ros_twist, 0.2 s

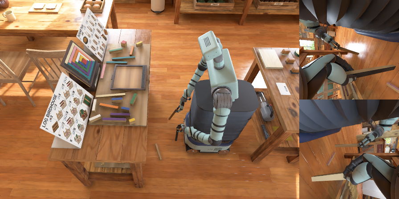R 326 -113 349, 57 2 -82, 2 100 4, 0, tips 11 34 103, 18 38 102, 3 53 106. L 328 113 358, 56 1 -83, 3 100 3, 7, tips 13 -29 104, 18 -49 105, 4 -49 105. Base. Camera 548 1028 2048, 2 -60 -80, -100 -3 -1

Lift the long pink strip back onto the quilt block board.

right_twist: {linear: {x: 0.001, y: 0.001, z: -0.089}, angular: {x: 0.00, y: 0.00, z: 0.00}}
right_gripper: {position: 0.000}
right_thumb: {thumb_x: -0.001, thumb_y: -0.008, thumb_z: 0.005}
right_index: {index_x: 0.000, index_y: 0.004, index_z: 0.005}
right_middle: {middle_x: -0.001, middle_y: 0.006, middle_z: 0.004}
left_twist: {linear: {x: 0.002, y: 0.000, z: -0.089}, angular: {x: 0.00, y: 0.00, z: 0.00}}
left_gripper: {position: 0.000}
left_thumb: {thumb_x: 0.000, thumb_y: 0.000, thumb_z: 0.000}
left_index: {index_x: 0.000, index_y: 0.000, index_z: 0.000}
left_middle: {middle_x: 0.000, middle_y: 0.000, middle_z: 0.000}
cmd_vel: {linear: {x: 0.000, y: 0.000}, angular: {z: 0.00}}
